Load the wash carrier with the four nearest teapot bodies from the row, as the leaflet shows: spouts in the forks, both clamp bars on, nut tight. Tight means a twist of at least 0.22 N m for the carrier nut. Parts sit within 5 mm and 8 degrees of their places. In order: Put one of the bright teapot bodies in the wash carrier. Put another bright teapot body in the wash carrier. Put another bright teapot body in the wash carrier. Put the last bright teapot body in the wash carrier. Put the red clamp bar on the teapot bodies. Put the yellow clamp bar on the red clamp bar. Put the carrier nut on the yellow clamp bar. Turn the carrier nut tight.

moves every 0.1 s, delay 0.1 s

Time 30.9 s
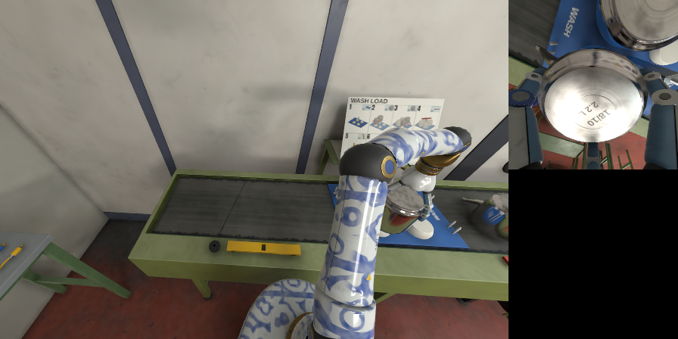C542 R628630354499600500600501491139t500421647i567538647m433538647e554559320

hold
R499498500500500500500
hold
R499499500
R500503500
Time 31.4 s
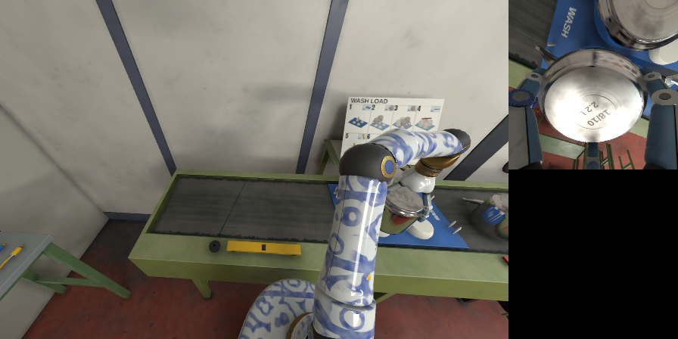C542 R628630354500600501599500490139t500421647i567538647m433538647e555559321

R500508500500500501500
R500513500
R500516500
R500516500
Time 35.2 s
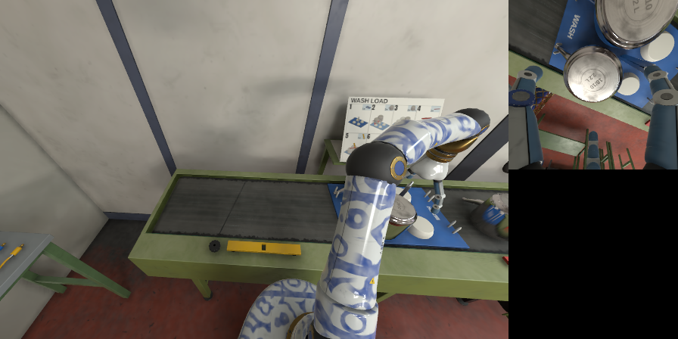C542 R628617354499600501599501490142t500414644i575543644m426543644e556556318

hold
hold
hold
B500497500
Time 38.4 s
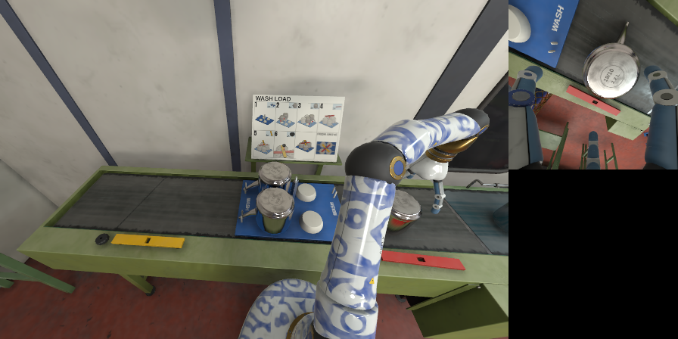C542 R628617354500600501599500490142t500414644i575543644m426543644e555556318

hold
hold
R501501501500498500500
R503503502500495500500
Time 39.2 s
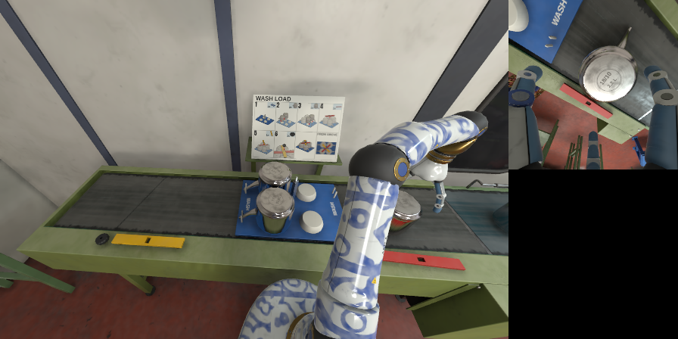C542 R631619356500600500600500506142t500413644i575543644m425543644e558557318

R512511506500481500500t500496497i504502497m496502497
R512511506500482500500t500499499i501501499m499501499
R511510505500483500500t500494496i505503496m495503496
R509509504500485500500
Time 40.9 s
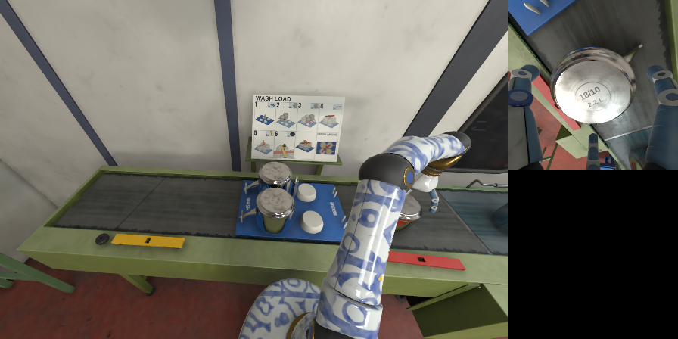C542 R639638360499600500588501547142t500410642i577545642m423545642e568566322

R500515500t500502501i500499500m500500501
R500507500t500509504i491494504m509495504
Rt500496499i507504497m493504497
Ri505503498
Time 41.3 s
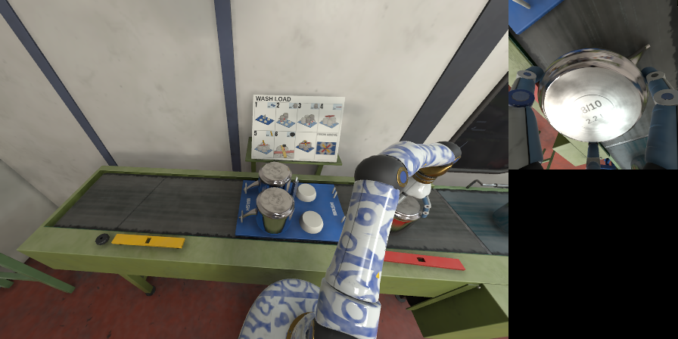C542 R639645360499600500588501547142t500416644i571541645m429541646e568569324

Rt500499501i498499501m501499501
Rt500508502i501501499m498501499
Rt500510502
Rt500507501i503502499
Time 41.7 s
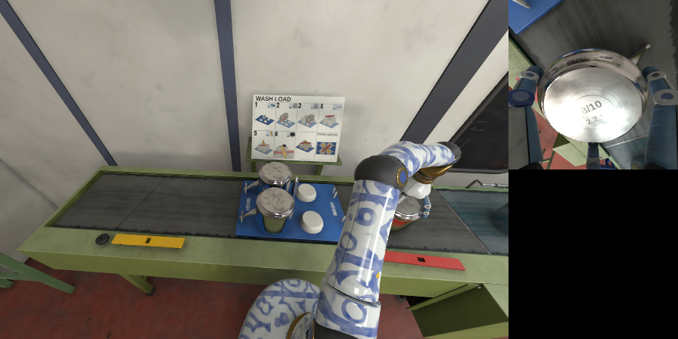C542 R639645360499600500588501547142t500417646i572542645m427542645e568568324

Rt500501502i493496504m501499501
Rt500511505i478487508m516491506
Rt500524506i462478508m532482508
Rt500536505i453472504m543476505
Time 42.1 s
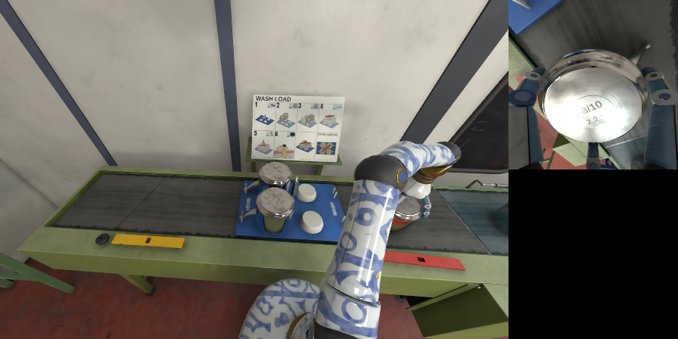C542 R638645360499600500588501547142t500421647i570540647m429541646e568568324

Ri454473503m540477504
Rt500535504
Rt500534504
Ri455473503m539476504
hold
R501500499
R501496499500501499500
R501490499500503499500i456472503
R499481500501506500500
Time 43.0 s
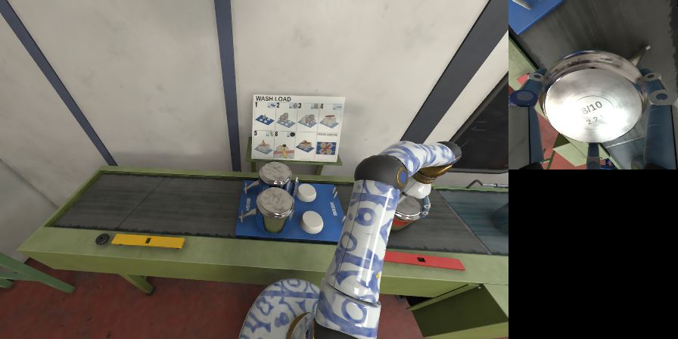C542 R638644360499600500588501547140t500423648i567540647m431540646e567568323

R496474501501510500500
R492467503500514500500
R486463504500517500500
R480465507500518500500i457471503m539475504
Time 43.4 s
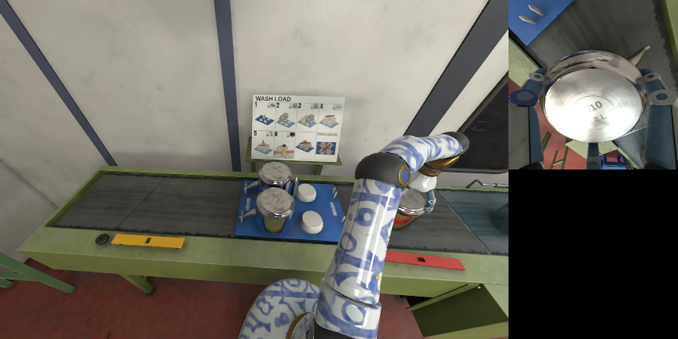C542 R637635361499600500594501533140t500423648i567540647m431540646e566565322

R474470509500518500500
R469477512500518500500
R466482513500518500500e474494502
R464487514500518500500
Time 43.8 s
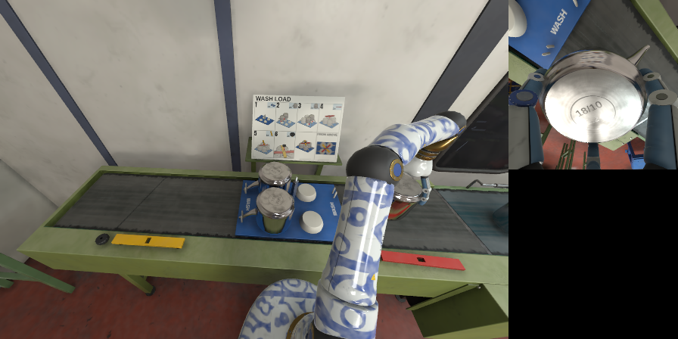C542 R626622365500600500600500506140t500423648i567539647m431540646e558560321

R463492515500518501500
R463496516500518501500
R463499516500518500500i457470503m539474504
R463501517500518500500
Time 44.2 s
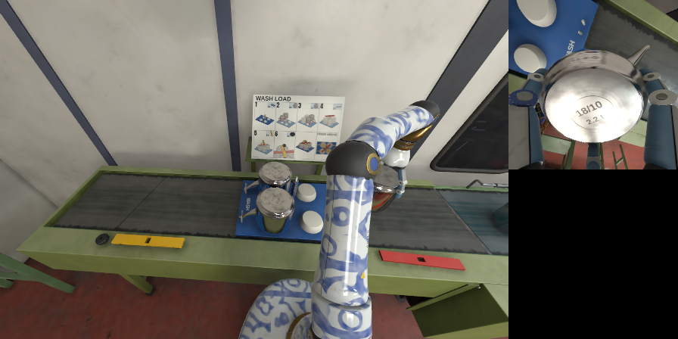C542 R611618371499600500598501479140t500423648i567539647m431540646e546558322

R463502517500518500500
R464504517500518501500
R464506518500517501500e477508505
R465507518500517500500
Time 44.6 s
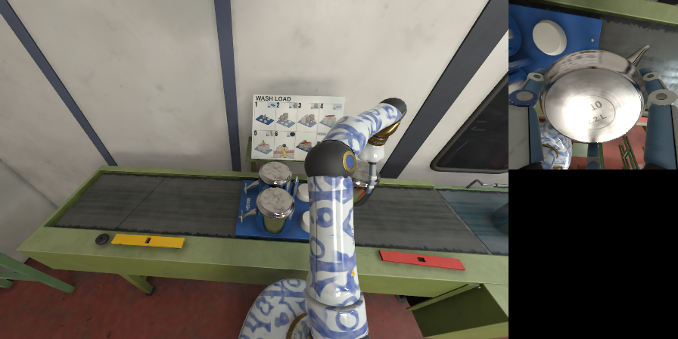C542 R595620379500600500588500453140t500423648i567539648m431539646e536559323

R465507518500518500500i458470503m538473504
R465508518500518500500
R466509519500518500500
R466510520500518500500
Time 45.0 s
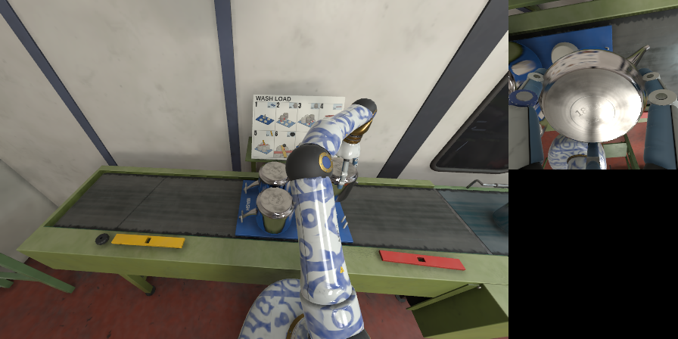C542 R580624387500600500572500431140t500423648i567539648m431539646e527563325

R468509519501517501500
R473508516501514501500
R478507512500512500500
R485504509500508500500i460470503
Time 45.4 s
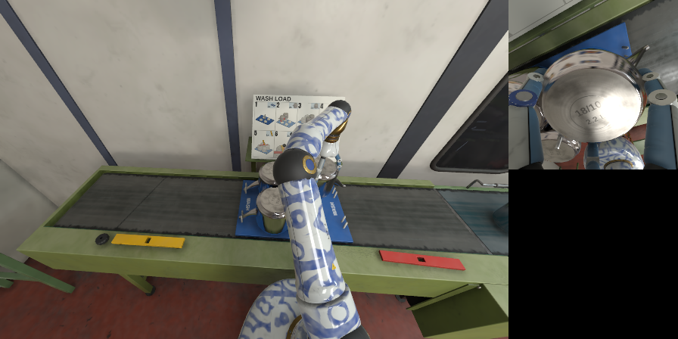C542 R566628395499600500553500415140t500422648i567538648m431539646e521568328

R491501505501505500500
R496499502
hold
hold
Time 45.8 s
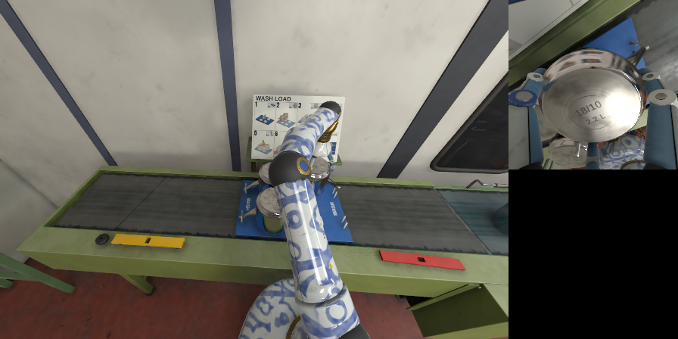C542 R562630398500600500545500410140t500422648i567538648m431539646e519570328

hold
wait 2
R501498499
hold
hold
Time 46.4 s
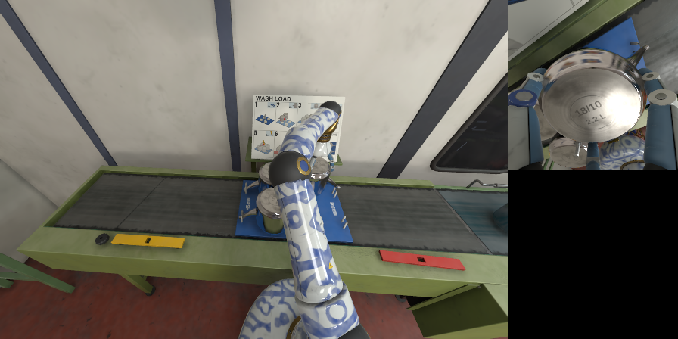C542 R562630398500600500545501411140t500422648i567538648m431539646e519569328

hold
R500503500i461470503m538473504
R501508500499500501500e499507504
R501513500
R501516500500501500500
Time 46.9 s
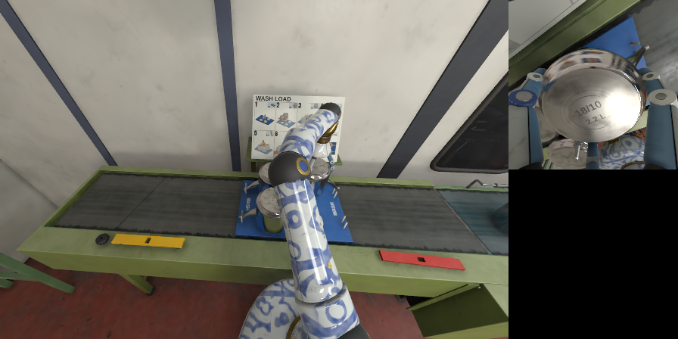C542 R562632398499600500545500411140t500422648i567538648m431539646e519571329

R500517499
R500515499
R500512500
R500509500
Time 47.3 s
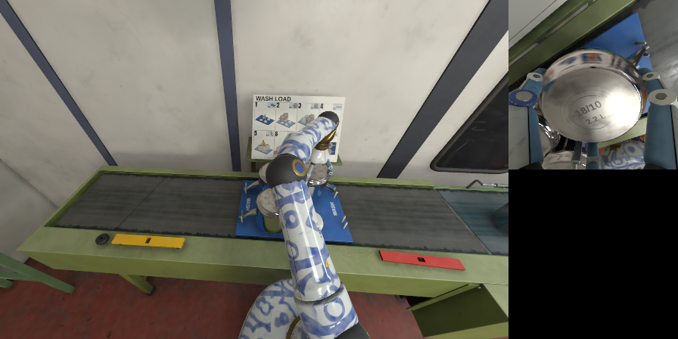C542 R562640398499600500544500410140t500422648i567538648m431539646e518573330

R500504499
R500500499
hold
Ri462470503m537473504
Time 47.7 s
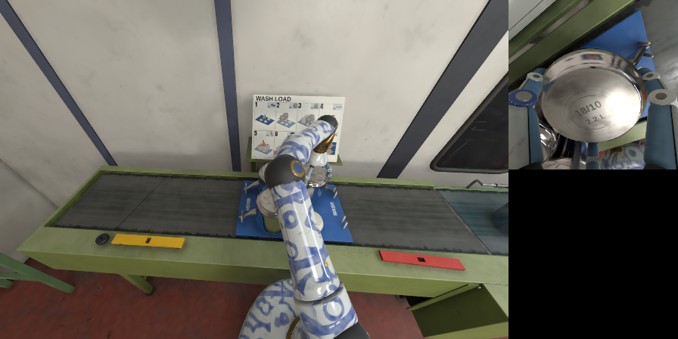C542 R562642398499600500544500410140t500422648i567538648m431539646e517574331

R500501500t500526505i471479505m528480505
Rt500509502i490493503m509493503
Rt500499500i500500501m500500501
Rt500499500i501500500m499501500
Rt500499500i501500500m499501500
Rt500499500i501500500m499500500
Rt500496498i503502498m497502498
Rt500495498i504504497m497503498
hold
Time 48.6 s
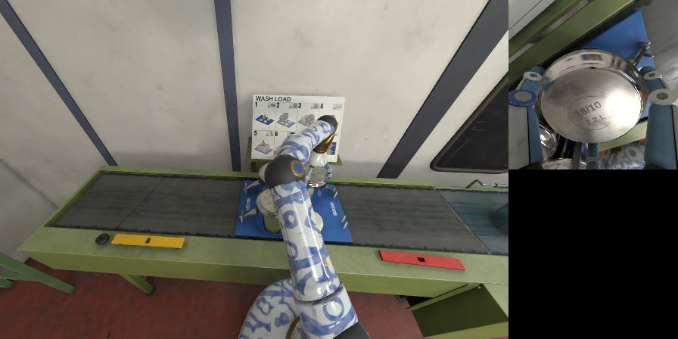C542 R562642398499600500544500410142t500417646i572540647m427541645e517574331

Rt500498499i502502499m499501500
hold
hold
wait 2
R500495500
